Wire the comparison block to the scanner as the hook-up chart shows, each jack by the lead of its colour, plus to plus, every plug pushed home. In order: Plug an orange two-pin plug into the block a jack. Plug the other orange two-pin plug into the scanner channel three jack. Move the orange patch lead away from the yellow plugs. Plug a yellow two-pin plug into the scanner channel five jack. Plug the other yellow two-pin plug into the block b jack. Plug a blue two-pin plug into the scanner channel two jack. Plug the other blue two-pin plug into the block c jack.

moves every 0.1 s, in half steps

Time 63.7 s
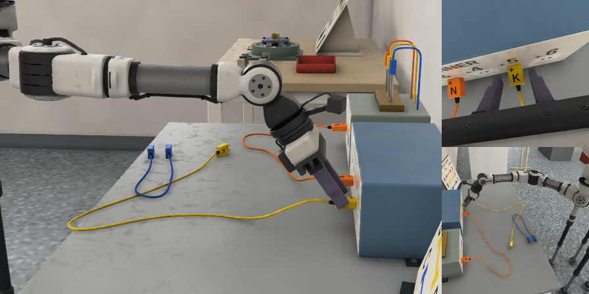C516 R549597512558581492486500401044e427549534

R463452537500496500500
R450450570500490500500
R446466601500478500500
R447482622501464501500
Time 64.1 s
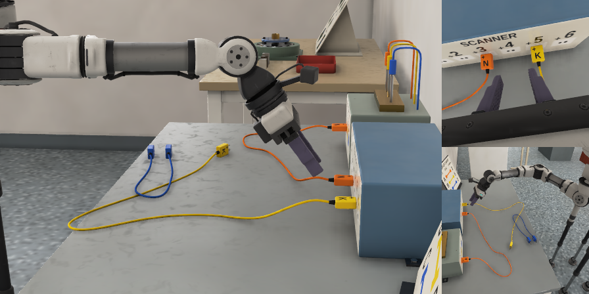C516 R539589528559581497497499400044e416541528

R447494634501456501500
R448500638501450501500
R448502638501448501500
R448504638503448503500
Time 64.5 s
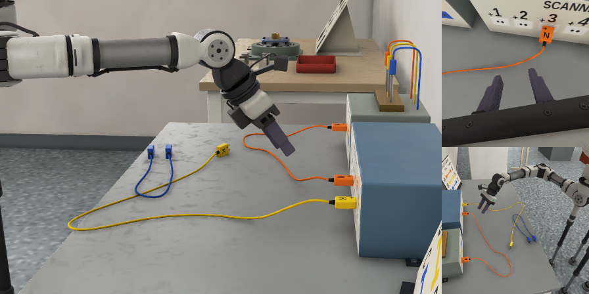C516 R527589556555582517531499405044e408541525

R448502638501450501500
R446502637501450501500
R445502638500448503500
R445502638500448503500
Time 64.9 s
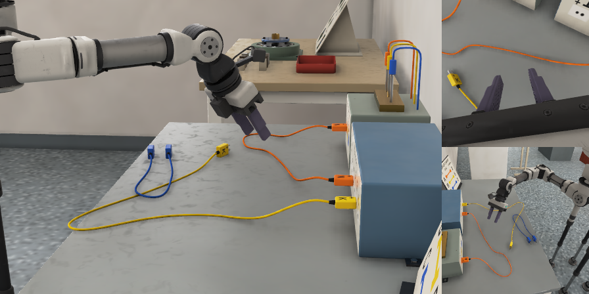C516 R516589584545582535562499422044e409543524

R445502638501448501500
R445504635501450501500
R448512624501460501500
R456522609500472500500
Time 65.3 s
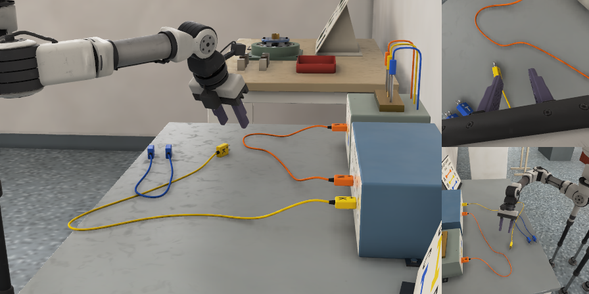C516 R505591611531583547584500445044e416546527

R469532575500486500500
R484538539500494500500
R494530511
R498512504
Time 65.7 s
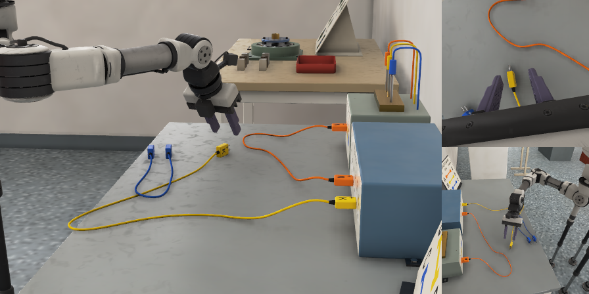C516 R502597618529583548586500449044e419548529

hold
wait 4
R500502497
hold
hold
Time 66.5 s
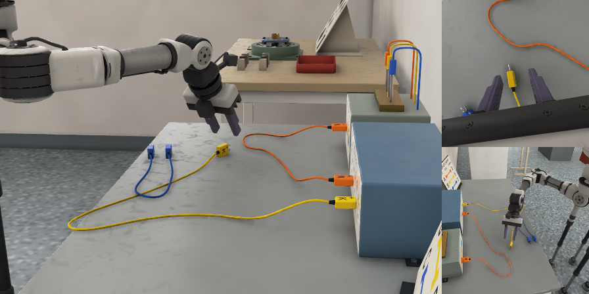C516 R502598618529583548586500449044e419548529

hold
R513508496493502487500
R524518491487502477500
R522526491485502475500
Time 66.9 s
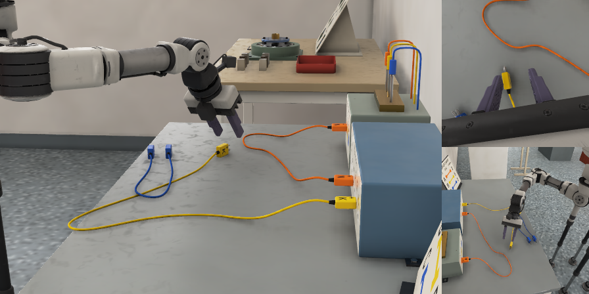C516 R504599617536582544585490448044e419547529

R513530496488502481500
R506520497
R501508499499500496500
hold
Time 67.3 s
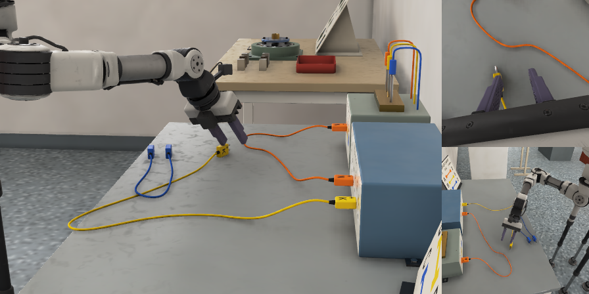C516 R506603617544581540583481448044e419547529

R500502500
R500502500
R493502504
R486502508
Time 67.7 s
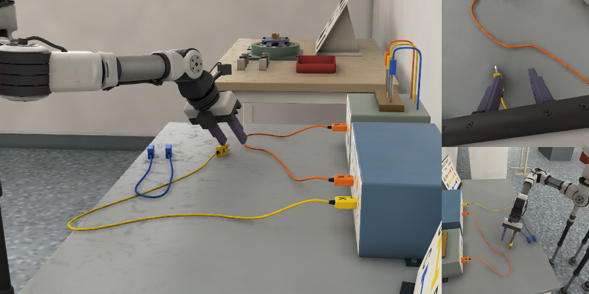C516 R505603617544580540583480448044e419547529

R481504512
R478506512499500501500
R481510512
R483514511
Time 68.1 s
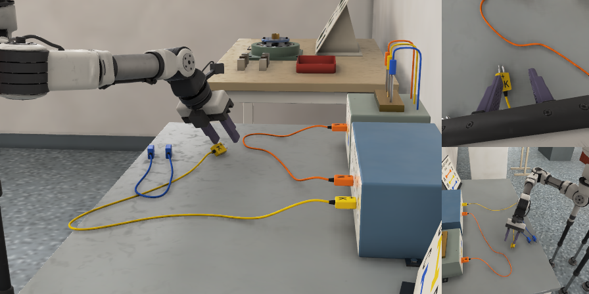C516 R501603620543581540583481448044e418547528

R480514511504500507500
R475516512511500517500
R478524509513500523500
R486534505513500523500
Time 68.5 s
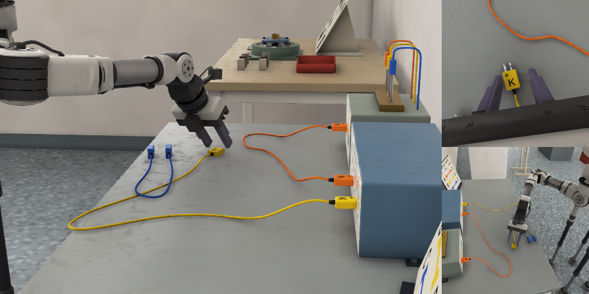C516 R497607622535582545585492447044e418550528

R494526503509500516500
R499510501
hold
hold
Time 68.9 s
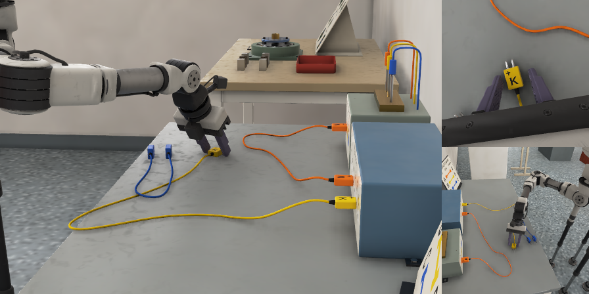C516 R496610622530583548585500447044e418553528

R501500499500500500460
R500500500500500500460
R500500500500500500460
hold
R500500500500500500460
hold
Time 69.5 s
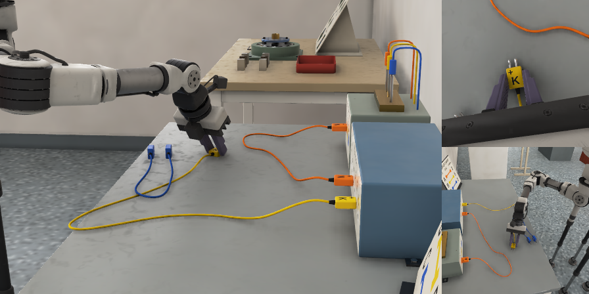C516 R496610622530583548585500447024e418553528

R500498500
R500482500
R501462499
R518444499500510500500
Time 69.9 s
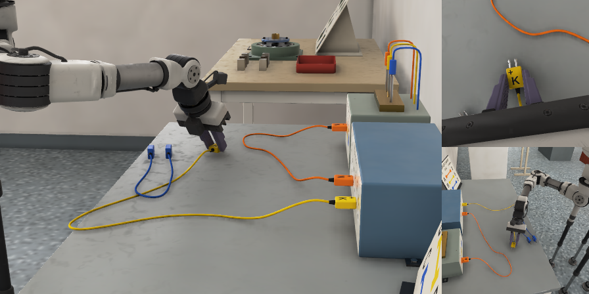C516 R496607622530583548585500447024e418551528

R538436500501524499500
R566446501501542499500
R588462501501556499500
R599480501500564497500
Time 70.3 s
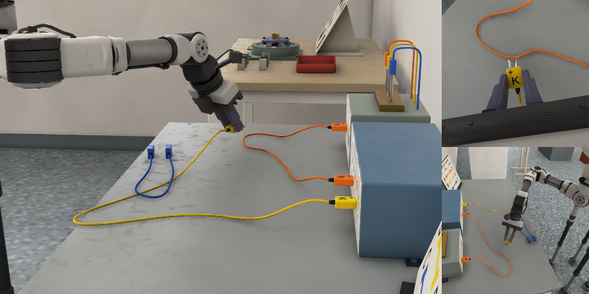C516 R508596622541582539568501426024e425542533

R603490500500568497500
R602494498500568497500
R601496497500568497500
R601502494499568496500
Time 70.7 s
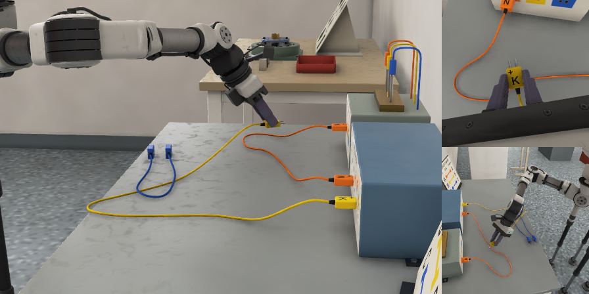C516 R530594622555582516526501403024e439537545

R599508493497566497500
R598516491499552499500
R592524488499534499500
R574526489499516499500
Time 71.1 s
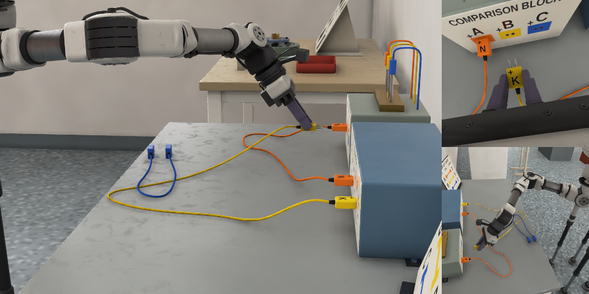C516 R550597620558582494489500401024e453539561

R553522492
R528514495
hold
hold
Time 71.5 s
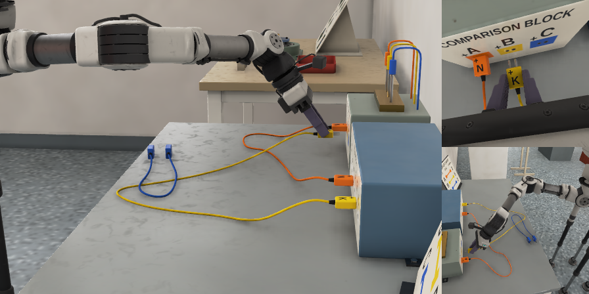C516 R557600619558581493487500401024e456542566

hold
R501500499
R506500497
R511498498
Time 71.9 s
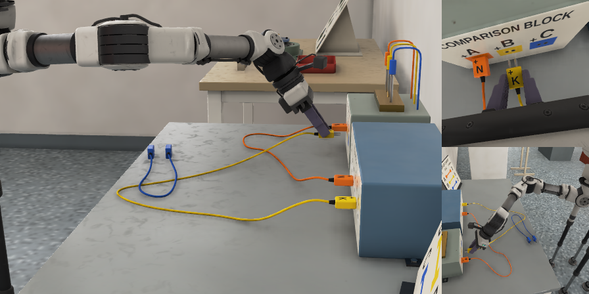C516 R558600619558581492487500401024e456542566

R513498499
R513500499
R510500499
R511500498
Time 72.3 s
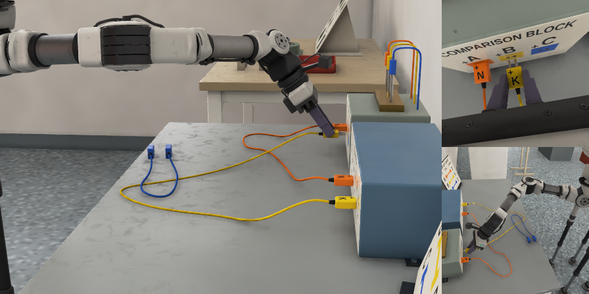C516 R561600619558581493487500401024e457543567

R511500498
R511500498
R511500498
R511500498
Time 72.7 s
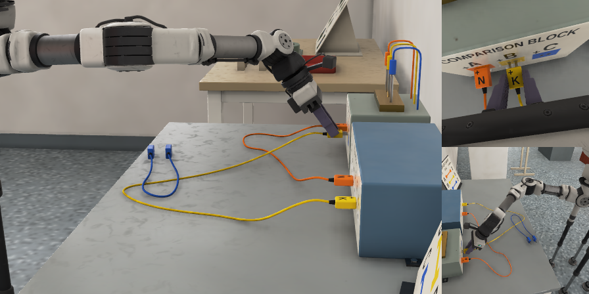C516 R563600618558581493487500401024e458543569

R514500498
R514500498
R514500498
R517500498
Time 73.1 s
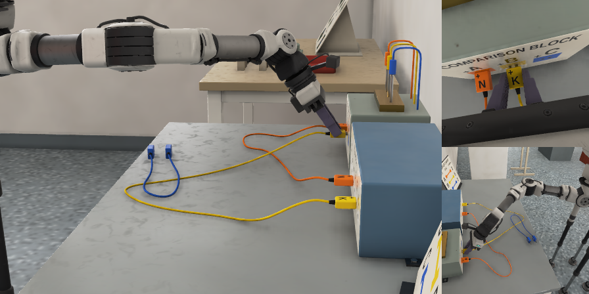C516 R564600618557582493487500401024e458544571

R520502495
R519502496
hold
hold
R504502499
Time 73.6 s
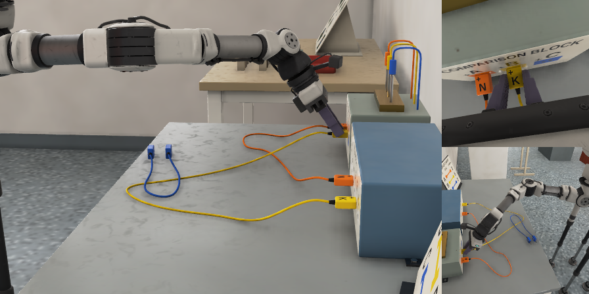C516 R565600618557582493487500401024e459544572

R497502500
R494500500
hold
hold
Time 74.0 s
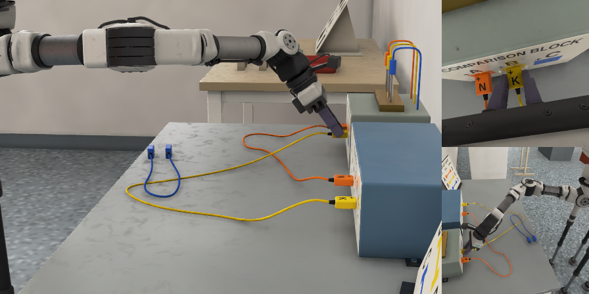C516 R565600618558581493487500401024e458544571

R500498500
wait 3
R497498500500500500520
hold
hold
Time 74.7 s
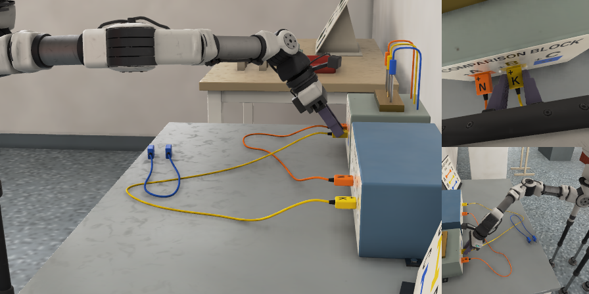C516 R565600618558581493487500401024e458544571

hold
hold
R500500500
hold
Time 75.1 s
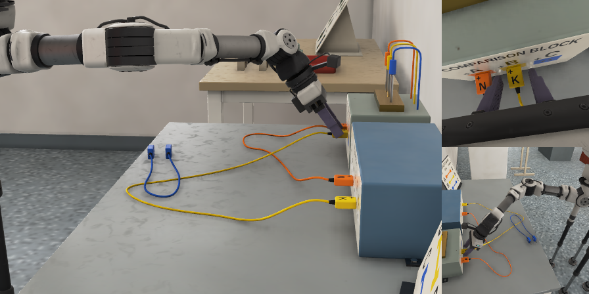C516 R565599618558581493487500401044e458544571

R490488501
R474470502
R446456501500494500500
R419454501500484500500
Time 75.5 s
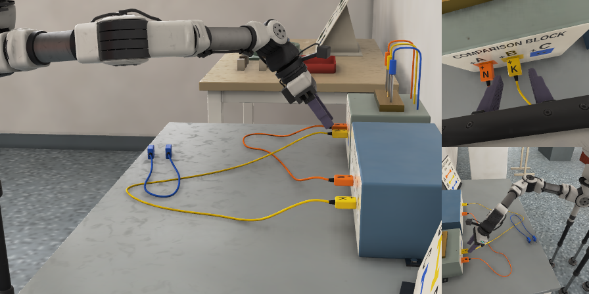C516 R557593618558581494490500400044e456540566

R404464502500466500500
R398478504501446501500
R396492506500434503500
R396498506500430503500
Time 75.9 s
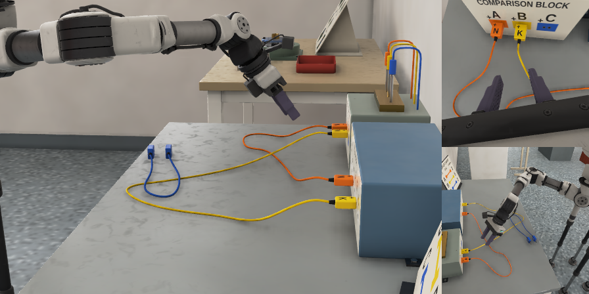C516 R536589619556581516528499404044e442537548

R396502506500428503500
R394504503501428504500
R392502504503428503500
R392502504501428501500
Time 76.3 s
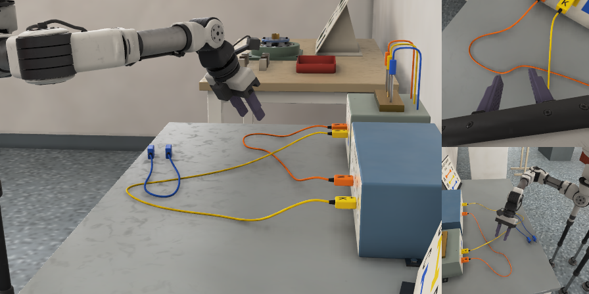C516 R513589620541582541571500430044e427542534

R391502503500428503500
R390502501500428503500
R388502500500428503500
R390504498501430501500
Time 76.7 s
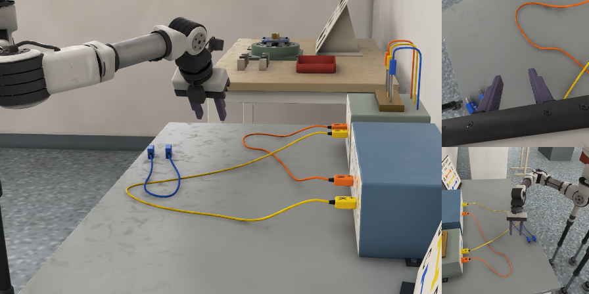C516 R490590620516583554596499473044e417550528

R393512496501440501500
R398522496500452503500
R425532498500470503500
R460538498500486500500
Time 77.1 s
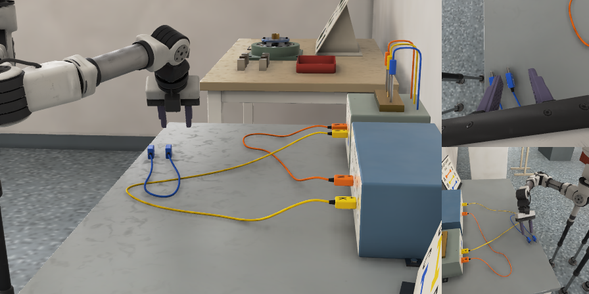C516 R473595619500583557600500501044e409557525

R486530499
hold
hold
hold
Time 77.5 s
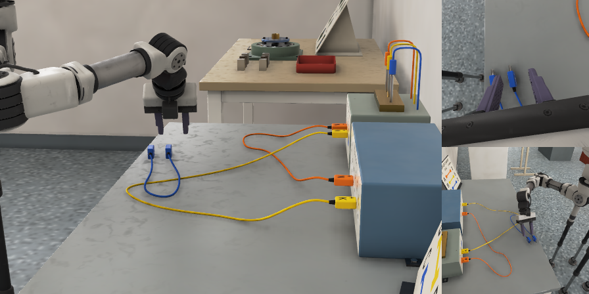C516 R472597619499583556600499502044e408559524

R504514502500500503491
R504530504
R504538504
R503534503
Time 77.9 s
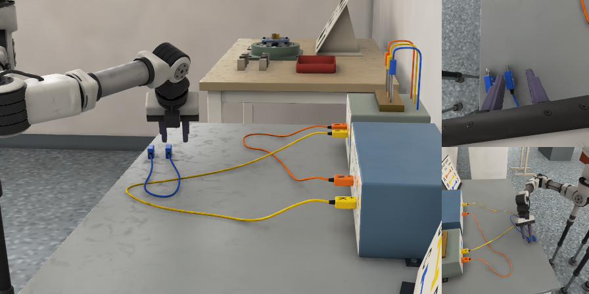C516 R473603620498582557600501502035e409561525

R501522501
R500508500
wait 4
R500504500
R500506500500498500500
